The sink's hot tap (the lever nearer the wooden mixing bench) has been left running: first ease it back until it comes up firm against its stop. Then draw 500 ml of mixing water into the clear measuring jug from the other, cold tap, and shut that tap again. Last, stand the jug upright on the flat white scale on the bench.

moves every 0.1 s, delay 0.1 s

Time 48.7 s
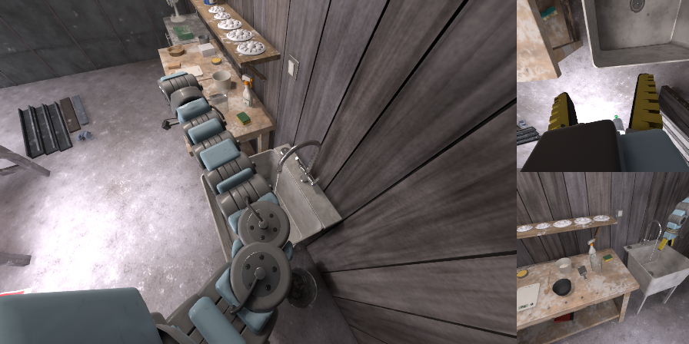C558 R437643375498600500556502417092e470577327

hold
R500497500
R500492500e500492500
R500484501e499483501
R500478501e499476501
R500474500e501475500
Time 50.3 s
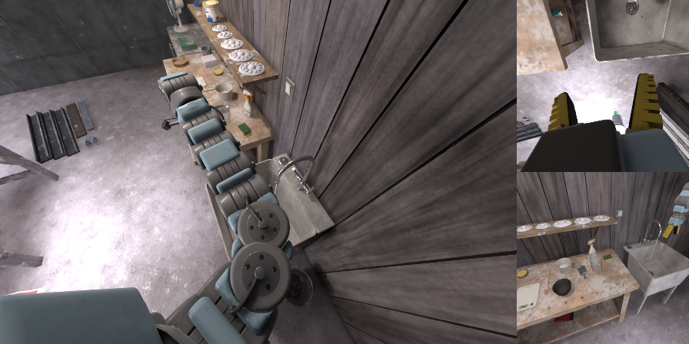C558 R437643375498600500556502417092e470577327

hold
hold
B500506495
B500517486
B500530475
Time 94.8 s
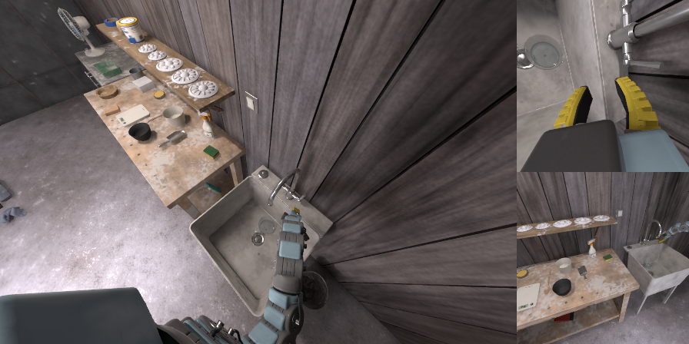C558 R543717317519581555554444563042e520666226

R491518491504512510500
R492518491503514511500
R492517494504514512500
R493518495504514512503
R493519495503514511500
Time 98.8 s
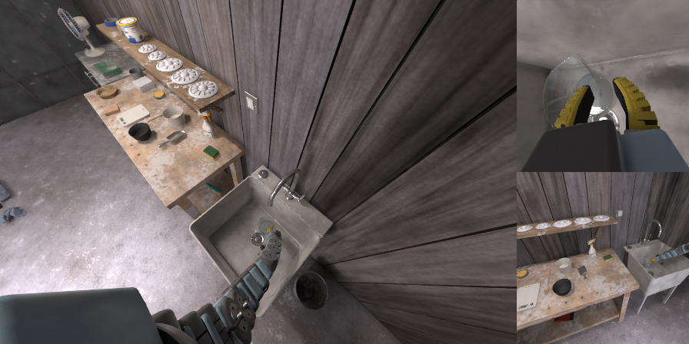C558 R529788319511578561581529448007e500694250

hold
hold
hold
hold
R498491499500499501500
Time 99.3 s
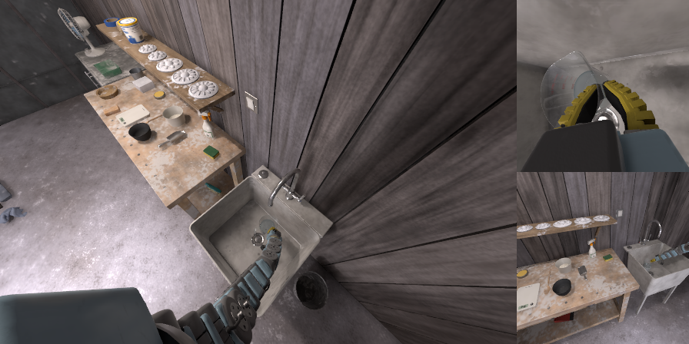C558 R529788319511579560581528448002e500693251

R496482497500499502500
R494474498501499503500
R495468499501500504500
R493466499501499504500
R488462502502497504500
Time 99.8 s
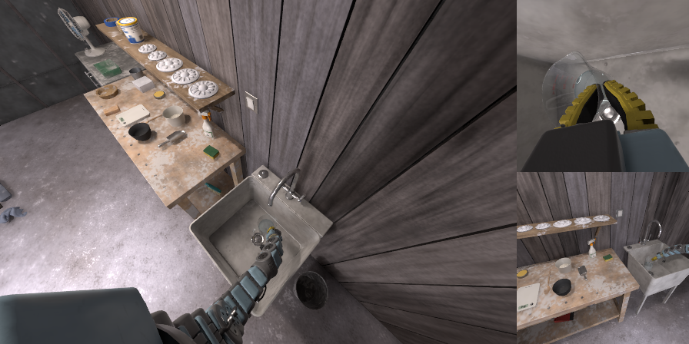C558 R526773317505582557581530449003e492692242

R482459505502496503500e478491492
R477456510503495502500e475490497
R473455513503494502500e477488499
R471454514502493502500
R470454514502493501500
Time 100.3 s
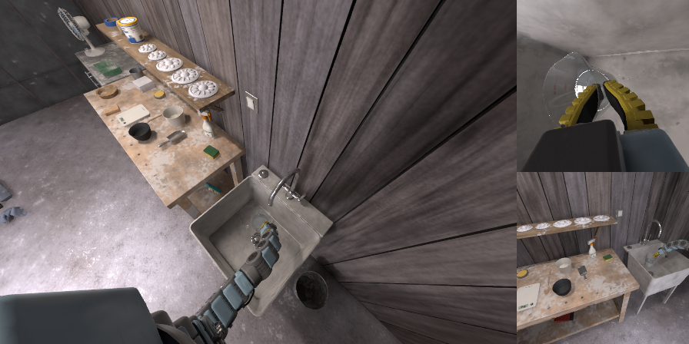C558 R512749320498582557585531458003e479685240

R469454514503493501500
R471454515503493501500
R470454515502492502500
R469454514502492502500
R469454514502493501500
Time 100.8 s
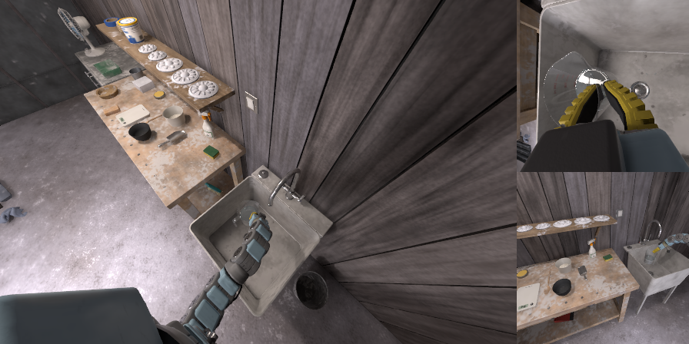C558 R496724326491582556590531469003e469676243

R467455515502493502500
R465457517502492502500
R464459519502492502500
R461463521502492502500
R460464524502493501500
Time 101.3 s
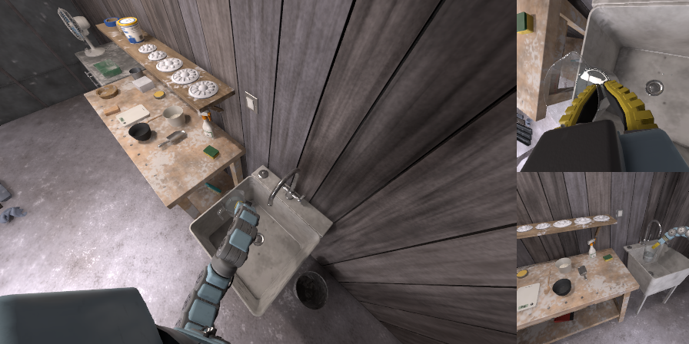C558 R477703334483582555593532481003e464668249

R458465524502493501500e484485523
R457468525502493502500
R455471526502493502500
R456474527501493502500
R455474527501493502500
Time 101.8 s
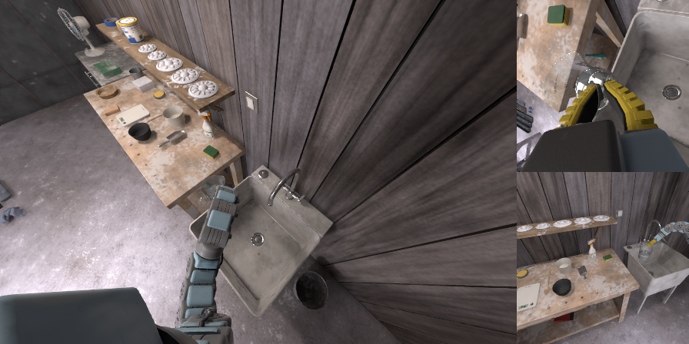C558 R456689346478582553594531491003e455660263

R456473527502493502500
R456473525502493502500
R456475525501493502500
R459475523501493503500
R466478520501494503500
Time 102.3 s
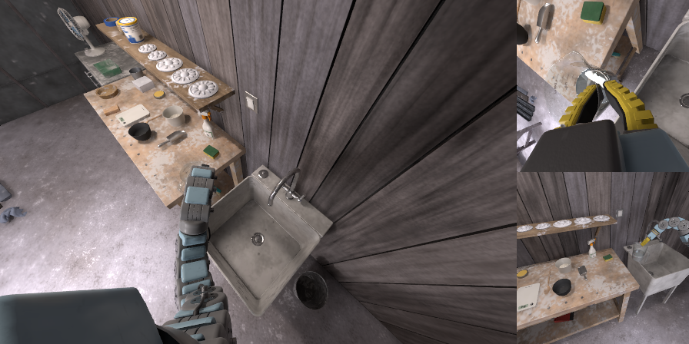C558 R433677360472582550595532501003e446651278

R475484515501496502500
R483488510501497502500
R491492504
hold
R499498500
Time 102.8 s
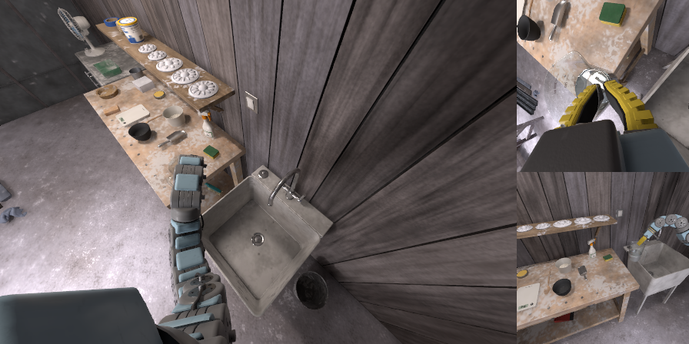C558 R425672364469581549594532506002e442648283

hold
hold
R500498500501500502500
B499502500
R500498500 B498505500
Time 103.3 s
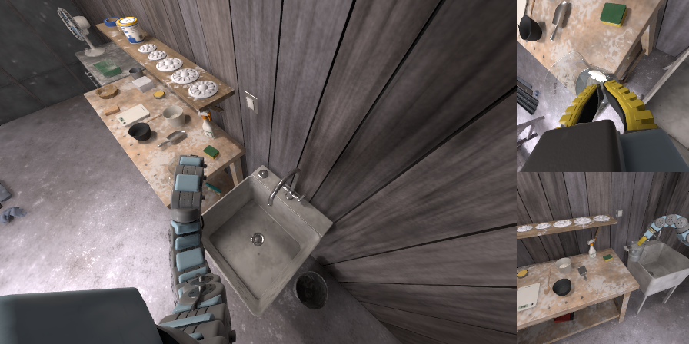C558 R425672364469581550594533506003e442648282

B497510500
B495515500
B492521500
B490526500
B488531500
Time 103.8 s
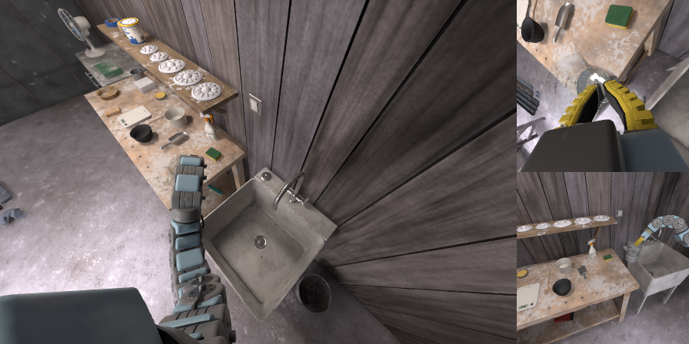C558 R425672364469581550594533506003e442648283

B487536501
B486540501
B484544500
B482548500
B480552500
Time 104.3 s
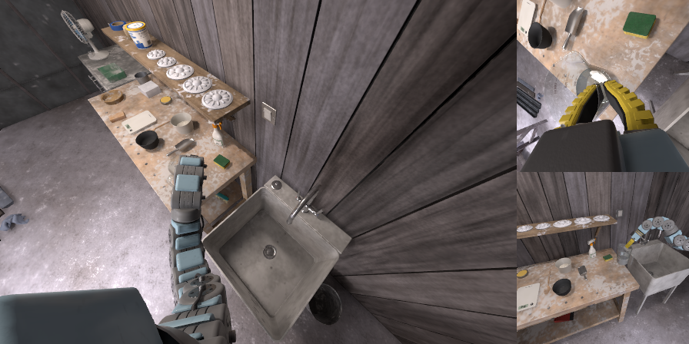C558 R425672364469581550594533506003e442648283

B480556500
B479559501
B477561501
B477563500
B477565500
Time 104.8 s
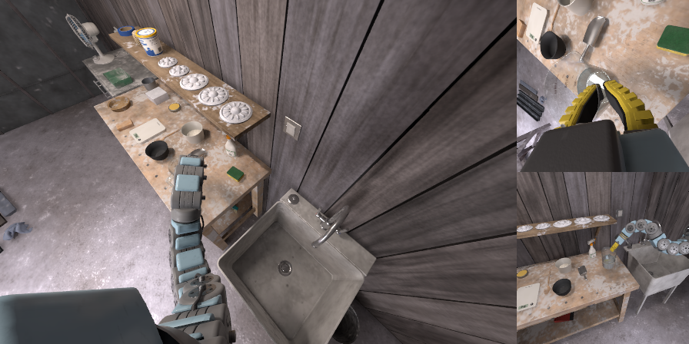C558 R425672364469581550594533506003e442648283

B476566501
B475567501
B475568500
B475568500
B475568501
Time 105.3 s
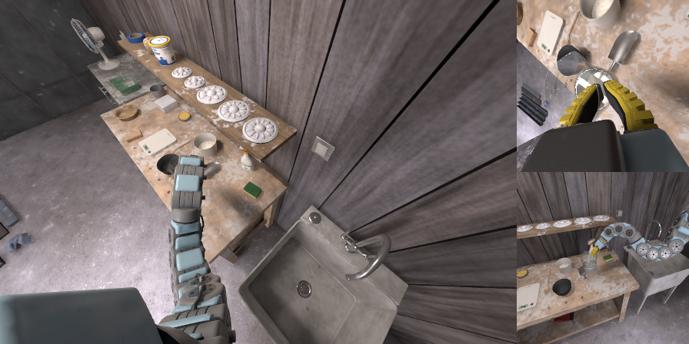C558 R425672364469581550594533506003e445648280

B476567501
B476566500
B477564500
B478562500
B478560501
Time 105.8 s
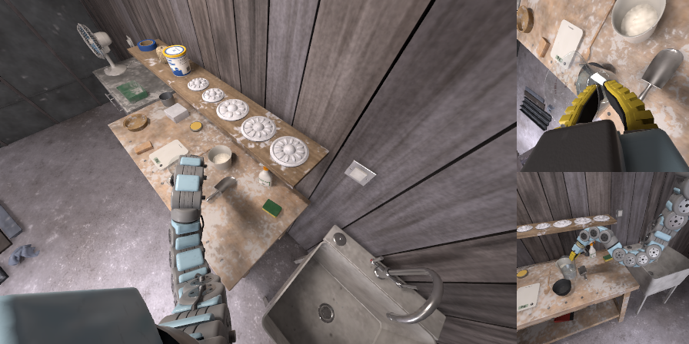C558 R425672364469581550594533506003e445648280

B479557501
B481554500
B482550500
B483546500
B485542500
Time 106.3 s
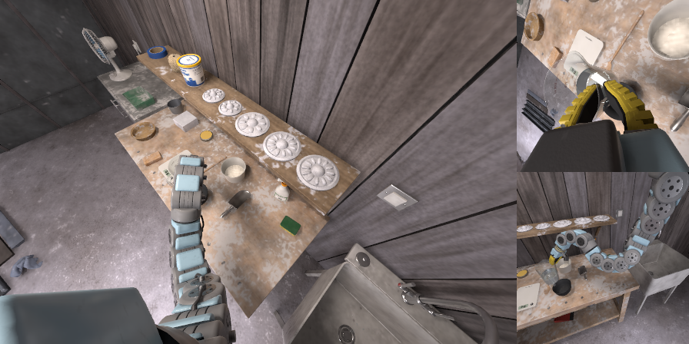C558 R425672364468581550594533506003e442648283

B487538500
B488533501
B489528501
B492523500
B494518500
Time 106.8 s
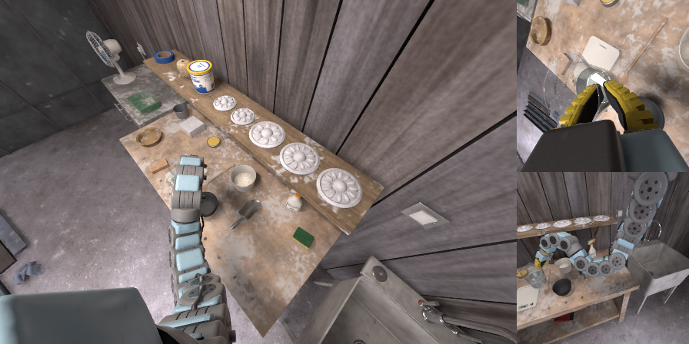C558 R425672364469581550594533506003e442648283

B495512500
B497507500
hold
hold
hold
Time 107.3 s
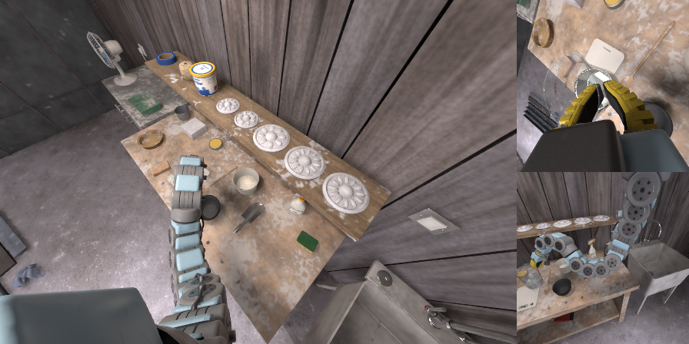C558 R425672364469581550594533506003e442648283

hold
R495501509
R490505518
R484508528
R481511533
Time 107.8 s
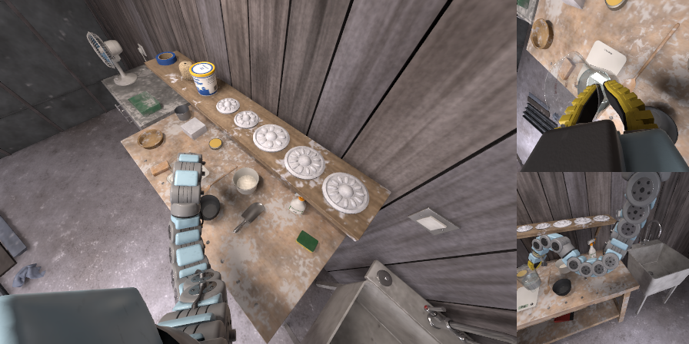C558 R421675372469581550594532505003e441647288

R478513536
R479515536
R482519530501501503500
R487521522
R492526511
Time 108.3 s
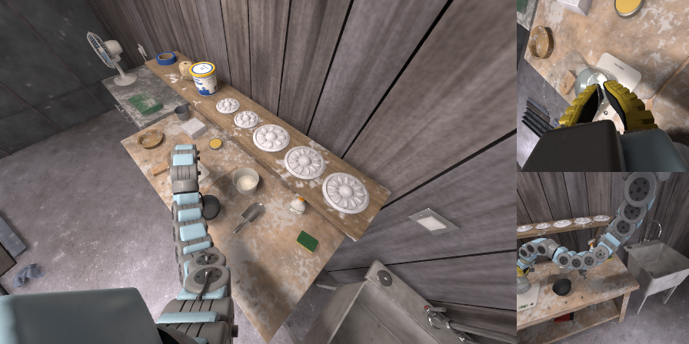C558 R410689390470581550595532504002e441645302

R497528504
R500523500
R500518499
R500512500
R500510500
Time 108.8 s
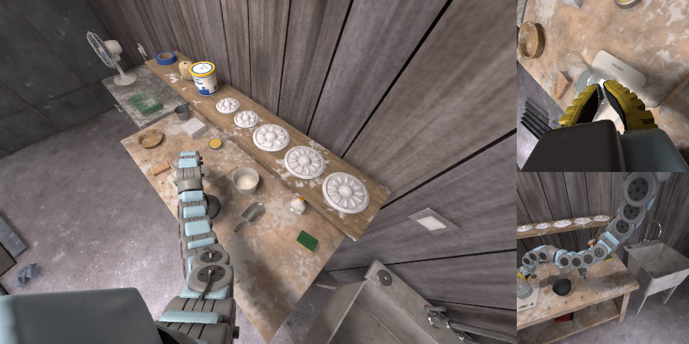C558 R410700391469581550594533505003e444649303

R500506499
R500502499
hold
hold
R499503500500500499538
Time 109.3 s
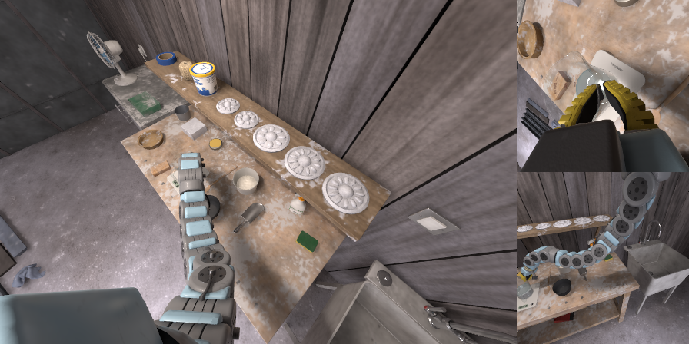C558 R410701391469581550594533505003e444650303

hold
hold
hold
hold
hold
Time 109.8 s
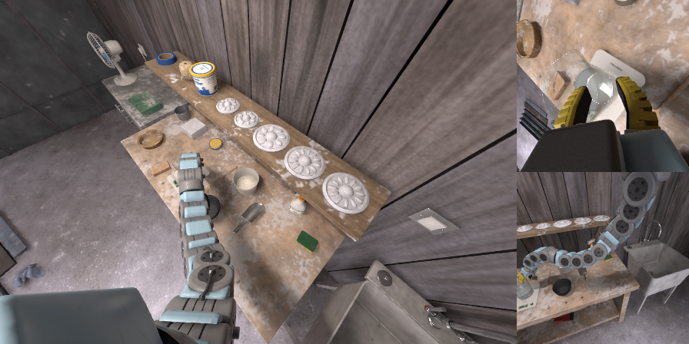C558 R410702391470581550594533505045e444650303

R500493500
R500482500
R500470498500500500505
R502458496
R507457487500499500513
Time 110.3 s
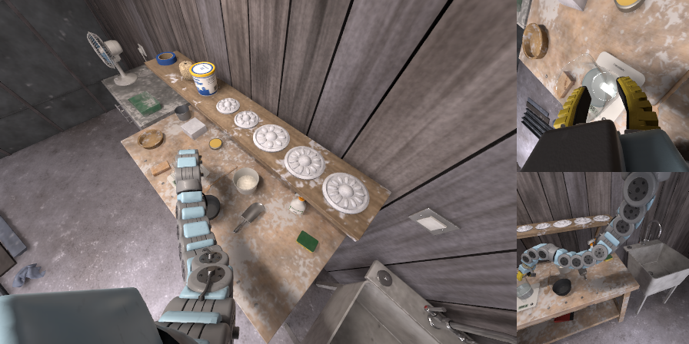C558 R410689389469581550594533505051e442646301

R516467473e488490475
R524481463499500499507e486493467
R525487461
R522491466499501499503
R516493475
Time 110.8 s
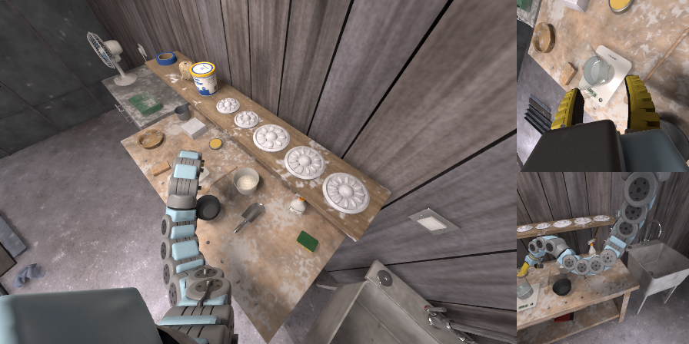C558 R422676370469580551594533505071e437644285

R510497485
R504499493
hold
hold
hold
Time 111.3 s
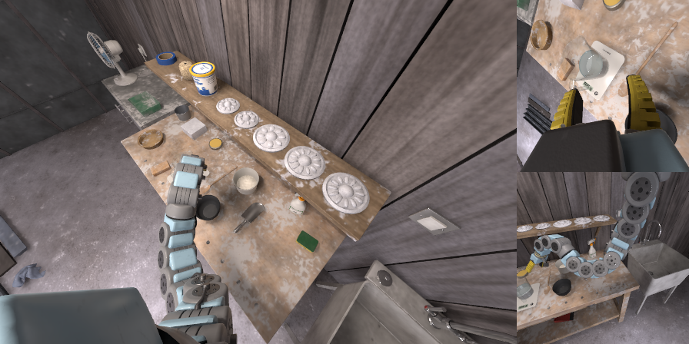C558 R424675368469581550594533505071e437644282

hold
hold
hold
hold
hold
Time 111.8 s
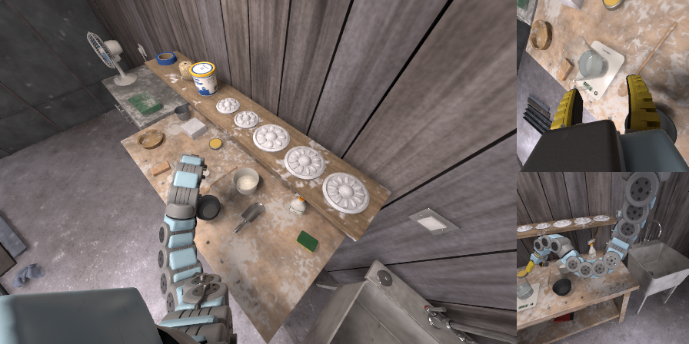C558 R424675367469581550594533505071e437644282

hold
hold
hold
hold
hold
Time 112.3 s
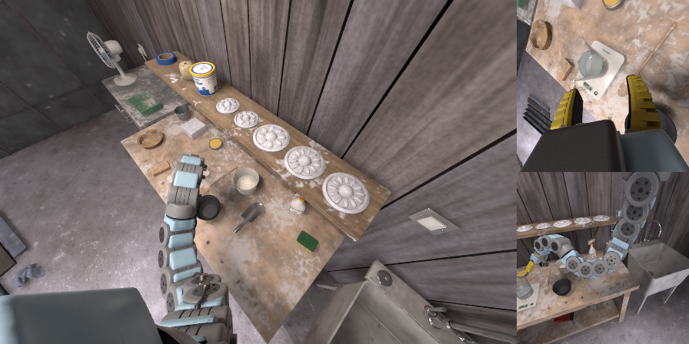C558 R424675367469581550594533505071e437644282

hold
hold
hold
hold
hold
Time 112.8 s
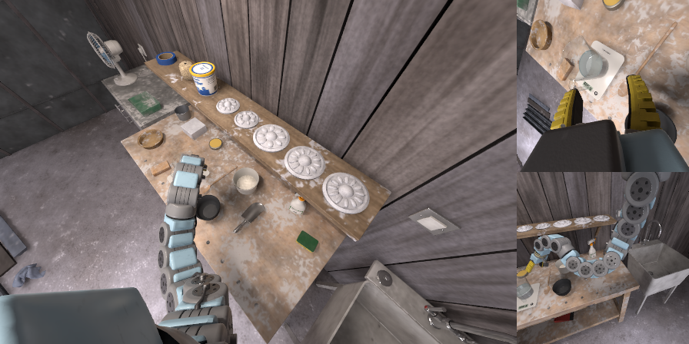C558 R424675367469581550594533505071e437644282

done
